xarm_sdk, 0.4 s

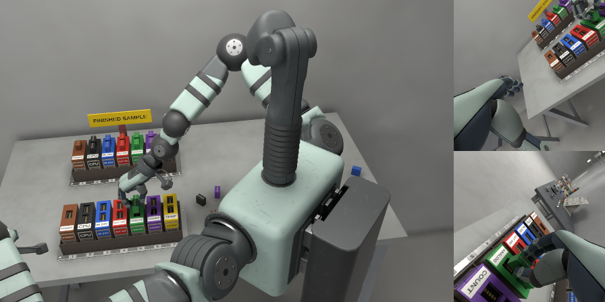R 453 51 976, 0 0 -100, 71 70 0, 11, tips 12 26 104, 20 50 105, 5 50 105, -8 35 47. L 454 380 1073, 0 0 -100, -87 50 -1, 81, tips 13 27 93, 18 -105 93, 4 -106 95, -11 -106 91. Base. Camera -253 590 1873, 45 -62 -64, -81 -59 0
right.set_servo_cartesian([452.9, 51.4, 975.6, 179.8, 0.1, 134.5])
right.set_gripper_position(121)
right.move_thumb(12.3, 25.6, 104.2)
right.move_index(19.7, 49.6, 105.2)
right.move_middle(4.7, 49.8, 105.0)
right.move_ring(-8.2, 35.5, 46.7)
left.set_servo_cartesian([454.0, 379.5, 1073.2, -179.7, -0.1, -119.9])
left.set_gripper_position(850)
left.move_thumb(13.2, 27.3, 92.7)
left.move_index(17.7, -105.5, 93.1)
left.move_middle(3.7, -106.0, 94.9)
left.move_ring(-10.9, -106.3, 91.3)
base.move(0.0, 0.0, 0.0)

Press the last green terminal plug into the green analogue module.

right.set_servo_cartesian([453.6, 50.4, 962.2, 178.9, -1.0, 134.3])
right.set_gripper_position(0)
right.move_thumb(12.3, 36.6, 101.3)
right.move_index(18.5, 43.4, 102.8)
right.move_middle(4.5, 45.5, 103.4)
right.move_ring(-8.2, 36.5, 46.7)
left.set_servo_cartesian([454.2, 379.5, 1073.2, -179.7, 0.0, -119.9])
left.move_thumb(13.0, 27.3, 92.1)
left.move_index(17.7, -106.0, 93.1)
left.move_middle(3.7, -106.1, 94.8)
left.move_ring(-10.8, -106.4, 91.2)
base.move(-0.1, 0.0, 0.0)
